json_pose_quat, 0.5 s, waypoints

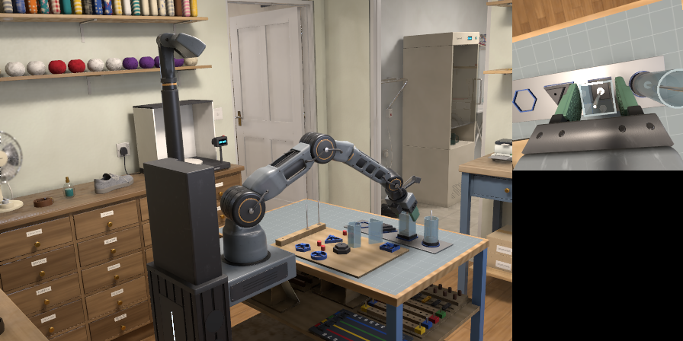R 721 -170 99, 57 -4 -82, -5 -100 2, 54. Base. Camera -852 -1131 695, 64 74 -22, 75 -66 -6
{"arm": {"position": [0.721, -0.170, 0.099], "rotation": [0.016, 0.954, -0.020, 0.299], "gripper": 0.054}, "base": [0.000, 0.000, 0.000]}

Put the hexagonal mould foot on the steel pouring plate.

{"arm": {"position": [0.673, -0.153, 0.160], "rotation": [0.011, 0.954, 0.000, 0.301], "gripper": 0.063}}
